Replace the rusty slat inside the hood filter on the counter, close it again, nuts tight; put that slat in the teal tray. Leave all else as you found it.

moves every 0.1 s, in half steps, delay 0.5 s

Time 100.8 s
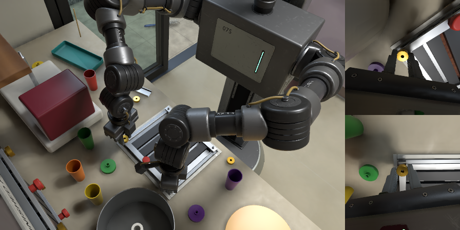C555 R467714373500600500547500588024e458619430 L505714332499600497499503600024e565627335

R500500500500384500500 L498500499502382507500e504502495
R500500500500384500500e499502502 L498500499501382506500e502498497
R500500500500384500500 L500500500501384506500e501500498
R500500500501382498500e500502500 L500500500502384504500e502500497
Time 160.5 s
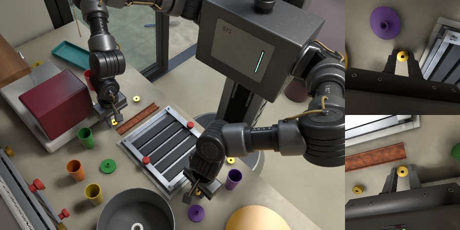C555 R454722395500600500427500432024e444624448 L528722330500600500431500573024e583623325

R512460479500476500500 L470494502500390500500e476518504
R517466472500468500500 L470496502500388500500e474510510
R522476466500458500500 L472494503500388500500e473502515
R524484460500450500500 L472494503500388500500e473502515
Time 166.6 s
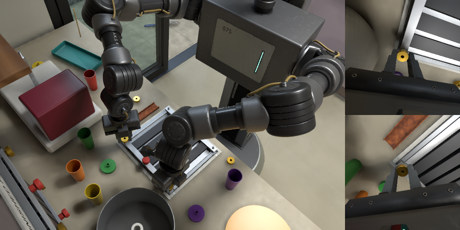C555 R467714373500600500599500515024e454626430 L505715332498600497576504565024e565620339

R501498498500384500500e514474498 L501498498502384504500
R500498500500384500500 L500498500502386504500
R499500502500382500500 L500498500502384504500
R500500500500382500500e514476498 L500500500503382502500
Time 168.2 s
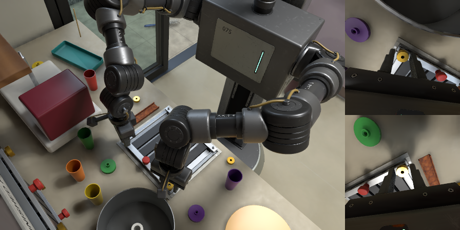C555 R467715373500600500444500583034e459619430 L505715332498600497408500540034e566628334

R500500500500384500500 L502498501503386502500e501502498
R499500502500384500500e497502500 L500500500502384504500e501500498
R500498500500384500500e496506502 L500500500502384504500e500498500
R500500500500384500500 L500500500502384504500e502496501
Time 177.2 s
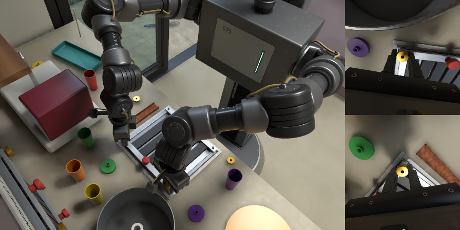C555 R467715373500600500500500600024e454627430 L505715332498600497447501585026e565621338

R499500502500616500500e501500498 L500500500497616498500
R499500502500614500500e501498498 L500500500497614498500e500498503
R500500500500618500500e501500498 L500500500497616495500
R500500500500600500510 L500500500498600496510
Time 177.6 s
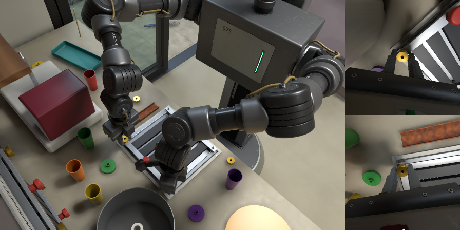C555 R467715373500600500577500564024e454627430 L505715332498600498531503595026e565620338

R500500500500516500500 L500500500500518500508
R500500500500430500500e508484499 L500500500502430501500
R502500501500392500500 L501498498500392503500
R502498501500386500500 L501498498502384504500
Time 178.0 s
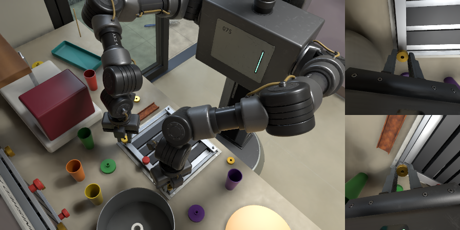C555 R467715373500600500598500481024e454626430 L505715332498600497593503536026e565620339

R500498500500386500500e514474498 L502498501502386504500
R500500500500382500500 L500500500502384504500
R500500500500384500500 L500500500502384504500
R500500500500384500500 L500500500503384502500
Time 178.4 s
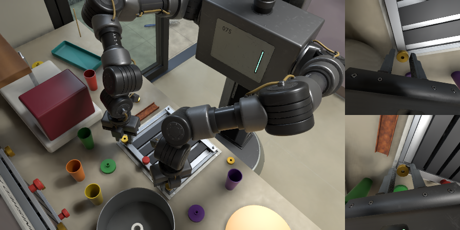C555 R466715373500600500599500488034e454626430 L505715332498600497591503542034e564620339

R500500500500384500500e507490498 L500500500503384502500e500510497
R500498500500382500500e500500500 L502500501502382504500e500498500
R502498501500384500500 L500498500500384503500e500500500
R499500502500384500500e497502500 L500500500502384504500e499500502
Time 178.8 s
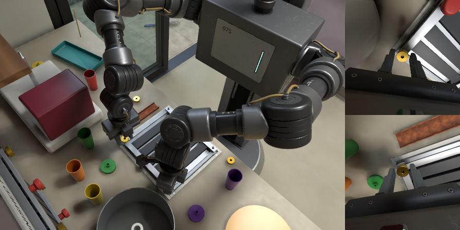C555 R466715373500600500573500568034e457621430 L505715332498600497526504597034e565625335

R500500500500382500500 L500500500502384504500e498496503
R500502500500384500500e499502502 L500500500502384504500e500500500
R500498500500384500500e497504500 L502500501502384504500e500500500
R500500500500384500500 L502500501503384502500e498506499
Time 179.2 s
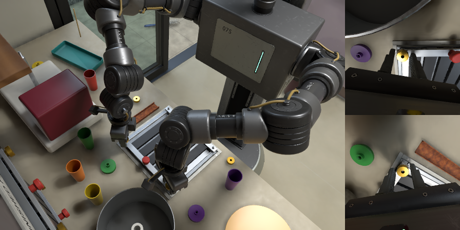C555 R467715373500600500495500600034e459619430 L505715332498600497442501582034e566628334

R500500500500386500500e499500502 L500498500503386502500e499500502
R502500501500384500500 L500500500502384504500e499496502
R500500500500384500500e496504502 L500498500502384504500e500500500
R500498500500386500500 L502500501502384504500e500500500
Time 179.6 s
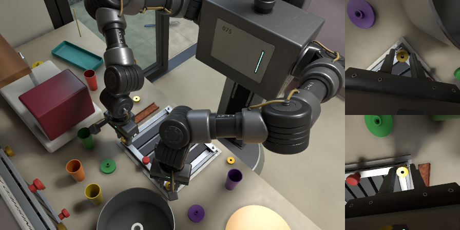C555 R467715373500600500419500559034e459618429 L505715332498600497400498508034e566628334

R500500500500384500500e496504502 L500500500502384504500e499498502
R501498498500384500500 L500500500502386504500e497502500
R500500500500386500500e500500500 L500500500503384502500e499500502
R500500500500384500500 L502500501503382502500e498506499
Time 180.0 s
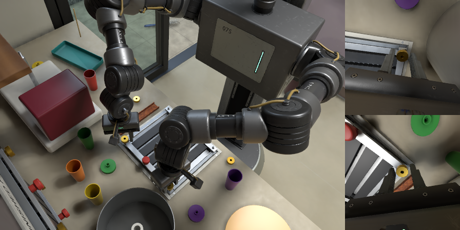C555 R466715373500600500403500476034e459618429 L505715332498600497430496428034e565628334

R500500500501384498500 L500498500502384504500
R500500500500392500500 L501500498502392504500e502510494
R502498501500430500500 L501500498500432503500
L500500503500476500500
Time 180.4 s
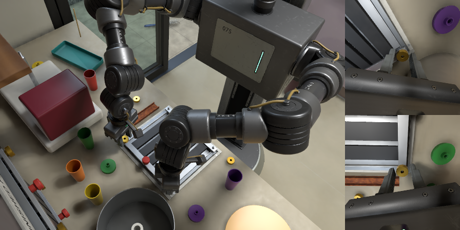C555 R466715373499600500456500410034e459618429 L505715332498600497510497401034e566628334

hold
R498500499500500500500
hold
hold
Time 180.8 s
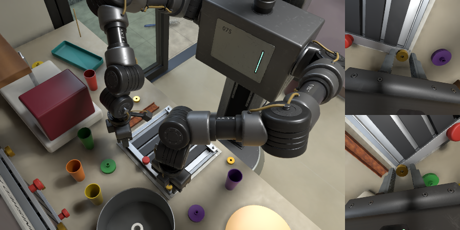C555 R466715373500600500534500406034e461615429 L505715332498600497579499439034e566630333

R502500501500550500484 L500498500500550500484
R500500503500598500500 L500500500498598499500
R499500502500614500500 L501500498497612498500e499474512
R500500500500616500500 L500500500498614496500
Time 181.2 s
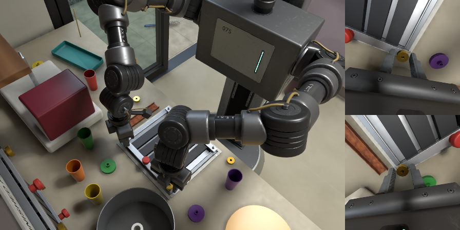C555 R466715373500600500539500408034e462615429 L505715332499600497582499442034e565630333

R500502500500618500500 L500500500497618495500
R500502500500616500493 L500500500495618496500e494472518
R500502500500616500500 L500500500495616496500
R500502500500616500500 L500500500495616496500
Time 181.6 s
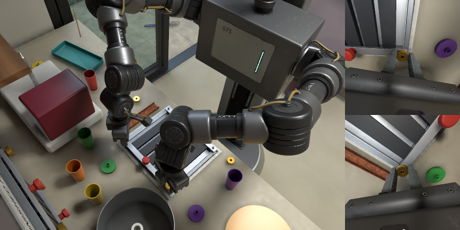C555 R467715373500600500493500400025e460617429 L505715332498600497547499412026e566629333

R500502500500618500500 L500500500495618496500e498494506
R500500500500618500500e493514502 L500500500497618498500
R500500500500614500500e499500502 L500500500497614498500e501500498
R500502500499616502500e500500500 L500500500497616498500e501506496
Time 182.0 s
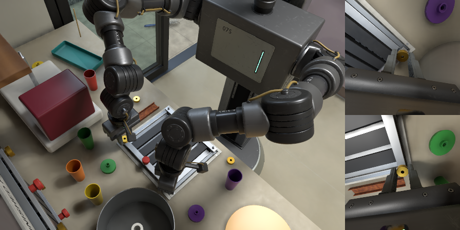C555 R467715373500600500419500441025e456622430 L505715332498600498462497407026e565623337

R500502500500616500500e500498500 L502500501498616496500e501502498
R500502500500618500500e500500500 L502500501498616496500e500500500
R500502500500616500500e501500498 L502500501497616495500e500500500
R500502500500616500500e501502498 L502500501497616495500e499500502
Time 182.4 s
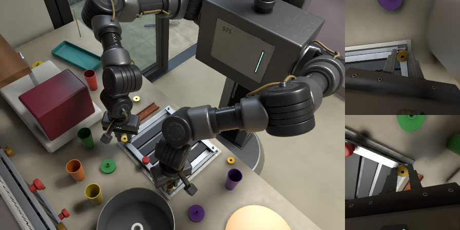C555 R467715373500600500403500525025e454627430 L505715332498600497405497470026e565620339

R500502500500614500500e501500498 L502500501497616495500e498498503
R500500500500614500500e501502498 L503500500497614495500e499500502
R500500500500616500500e501500498 L503500500497614495500e499500502
R500502500500616500500e501502498 L503500500497616495500e498496503
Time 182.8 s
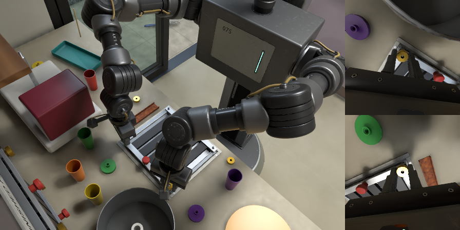C555 R467715373500600500458500591025e454626430 L505715332498600497416499554026e565620338

R500502500500614500500e501500498 L501500498495614496500e498498503
R500502500500618500500e501502498 L501500498495616496500e499500502
R500502500500616500500e501500498 L501500498495616496500e498498503
R500500500500618500500 L501500498495618496500e499498502
